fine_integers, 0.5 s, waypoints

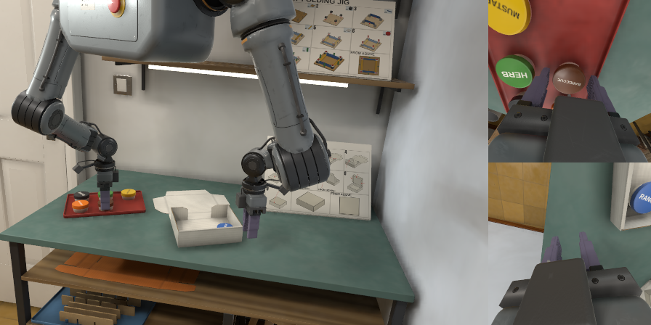R 293 -126 95, 0 0 -100, 58 82 0, 34. L 189 435 32, 0 0 -100, -56 -83 0, 67. Base. Camera -521 -678 603, 77 56 -30, 61 -79 8
29300,-12581,9547,-9477,-29950,44,3380,18930,43545,3197,-30024,9242,62,6721,0,0,0

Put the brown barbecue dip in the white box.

29291,-12589,9543,-9507,-29997,49,3380,18960,43551,3208,-29995,9390,-70,6127,11,-5,1
